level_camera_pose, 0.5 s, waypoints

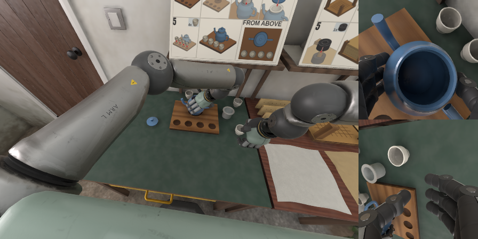R 274 463 286, 6 91 42, -11 42 -90, 20, tips 0 -20 145, 23 18 147, 0 18 146, -23 18 147. L 96 522 529, -28 83 49, 76 -12 64, 94, tips 0 59 145, 23 -47 147, 0 -52 147, -23 -51 147. Base. Camera 1384, 0 78 62, 100 0 0
R568616321506591542489542410020t500500500i500500500m500500500r500500500 L524631382472583549576488564094t500500500i500500500m500500500r500500500 B500500500

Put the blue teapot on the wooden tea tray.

Ri500499500 L524632382472583549576488564079t500474500i500513499m500514500r500514500
